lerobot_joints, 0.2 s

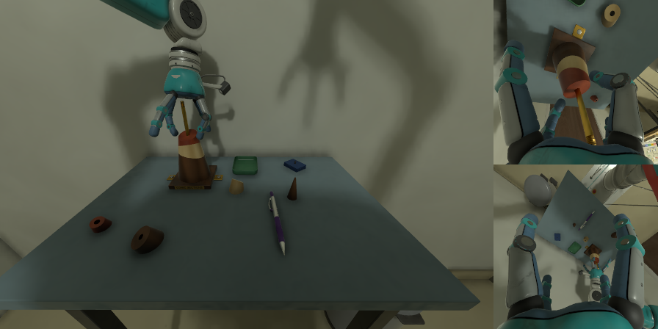R joints 133 48 -89 84 132 -98 -26, 408 -97 431, 0 0 -100, 0 100 0, 126, tips 0 -73 123, 72 0 123, 0 72 123, -72 0 123. L joints 100 41 -103 72 -61 82 -62, 514 196 124, -23 5 -97, -24 -97 1, 55, tips 0 35 123, 86 0 116, 0 -33 123, -85 0 116. Torso joints 382. Base. Camera 168 12 240, 87 11 -48, 13 -99 0
{"right_j1.pos": 132.8, "right_j2.pos": 47.5, "right_j3.pos": -88.8, "right_j4.pos": 83.8, "right_j5.pos": 132.4, "right_j6.pos": -98.3, "right_j7.pos": -25.8, "right_grip.pos": 100, "right_thumb_x.pos": 0.0, "right_thumb_y.pos": -72.6, "right_thumb_z.pos": 123.2, "right_index_x.pos": 72.4, "right_index_y.pos": 0.0, "right_index_z.pos": 123.3, "right_middle_x.pos": 0.0, "right_middle_y.pos": 72.4, "right_middle_z.pos": 123.3, "right_ring_x.pos": -72.4, "right_ring_y.pos": 0.0, "right_ring_z.pos": 123.3, "left_j1.pos": 100.0, "left_j2.pos": 41.2, "left_j3.pos": -103.3, "left_j4.pos": 71.9, "left_j5.pos": -60.6, "left_j6.pos": 81.6, "left_j7.pos": -61.6, "left_grip.pos": 43, "left_thumb_x.pos": 0.0, "left_thumb_y.pos": 35.0, "left_thumb_z.pos": 123.4, "left_index_x.pos": 86.4, "left_index_y.pos": 0.0, "left_index_z.pos": 115.5, "left_middle_x.pos": 0.0, "left_middle_y.pos": -32.9, "left_middle_z.pos": 122.9, "left_ring_x.pos": -85.3, "left_ring_y.pos": 0.0, "left_ring_z.pos": 116.0, "t1.pos": 382.4, "forward.pos": 0.0, "left.pos": 0.0, "turn_left.pos": 0.0}

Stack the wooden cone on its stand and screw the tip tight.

{"right_j1.pos": 132.8, "right_j2.pos": 47.6, "right_j3.pos": -88.8, "right_j4.pos": 83.8, "right_j5.pos": 132.4, "right_j6.pos": -98.2, "right_j7.pos": -25.7, "right_grip.pos": 100, "right_thumb_x.pos": 0.0, "right_thumb_y.pos": -72.5, "right_thumb_z.pos": 123.2, "right_index_x.pos": 72.3, "right_index_y.pos": 0.0, "right_index_z.pos": 123.3, "right_middle_x.pos": 0.0, "right_middle_y.pos": 72.3, "right_middle_z.pos": 123.3, "right_ring_x.pos": -72.3, "right_ring_y.pos": 0.0, "right_ring_z.pos": 123.3, "left_j1.pos": 101.4, "left_j2.pos": 42.0, "left_j3.pos": -102.7, "left_j4.pos": 72.4, "left_j5.pos": -60.0, "left_j6.pos": 83.2, "left_j7.pos": -61.4, "left_grip.pos": 60, "left_thumb_x.pos": 0.0, "left_thumb_y.pos": 47.6, "left_thumb_z.pos": 123.4, "left_index_x.pos": 93.3, "left_index_y.pos": 0.0, "left_index_z.pos": 110.7, "left_middle_x.pos": 0.0, "left_middle_y.pos": -48.0, "left_middle_z.pos": 122.9, "left_ring_x.pos": -94.9, "left_ring_y.pos": 0.0, "left_ring_z.pos": 109.5, "t1.pos": 382.4, "forward.pos": -0.3, "left.pos": 0.0, "turn_left.pos": 0.0}
